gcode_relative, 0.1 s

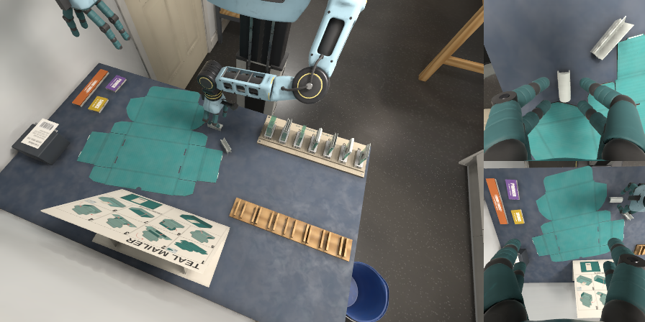R 333 -342 410, 0 0 -100, 0 100 0, 112, tips 19 -66 131, 19 66 131, -19 66 131, -19 -66 131. L 254 -66 70, -1 1 -100, 100 -8 -1, 39, tips 19 28 131, 19 -27 131, -19 -27 131, -19 27 131. Base. Camera 742 207 830, -41 -14 -90, -35 94 2

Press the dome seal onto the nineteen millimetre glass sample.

T2 G91 G1 X-0.1 Y-0.3 Z-0.8 A0.0 B0.0 C0.0 S39.1
